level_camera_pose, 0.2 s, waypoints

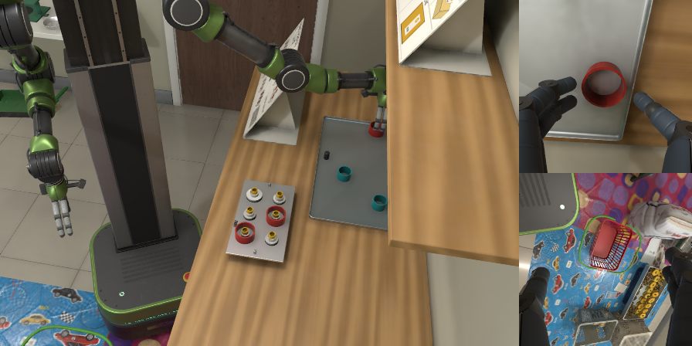R -563 1227 973, 10 94 -33, 29 -34 -89, 126, tips 0 -75 146, 12 74 147, -12 74 147. L 465 1133 1376, 0 100 0, 18 0 98, 65, tips 0 41 145, 12 -40 146, -12 -40 146. Base. Camera 2012, 2 72 70, 100 -3 0
R359807493510594467529466411126t500500500i500500500m500500500 L616783594500600500518500598065t500500500i500500500m500500500 B500500500

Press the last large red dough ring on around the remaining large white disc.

L616784594500600500518500598065t500501500m500499500
